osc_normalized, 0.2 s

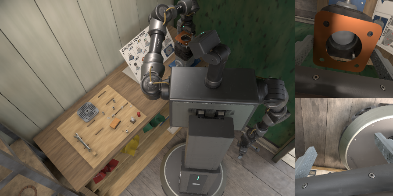R 106 -323 537, 0 0 -100, -97 26 0, 110. L 637 113 1132, 0 0 -100, 64 77 0, 107. Base. Camera -556 127 2332, 51 13 -85, 11 -99 -9

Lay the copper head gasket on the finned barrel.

[0.000, 0.000, 0.000, 0.000, 0.000, 0.000, -1.00, 0.004, -0.025, -0.073, 0.000, 0.000, 0.000, -0.89, 0.000, 0.000, 0.000]
